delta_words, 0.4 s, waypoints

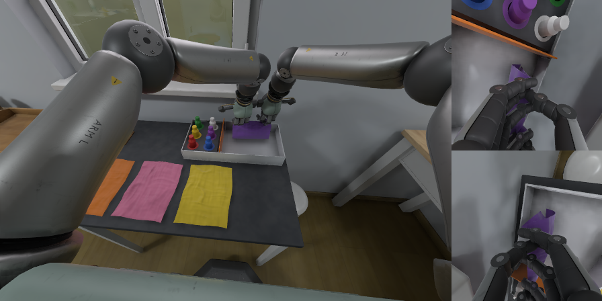R 174 440 596, -5 92 39, 16 39 -91, 0, tips 0 8 139, 23 -5 141, 0 20 147, -23 -13 140. L 59 442 577, -6 92 38, -16 -38 91, 0, tips 0 6 139, 23 8 141, 0 -3 148, -23 12 140. Base. Head 5 48. Camera 570, 0 75 67, 100 0 0

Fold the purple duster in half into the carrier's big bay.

R left 1 down 7 near 10 tipnear 1t500511491i500500500m500484495r500500500 L left 1 down 6 near 9 tipnear 1t500491495i500500500m500516492r500501499 B500500500
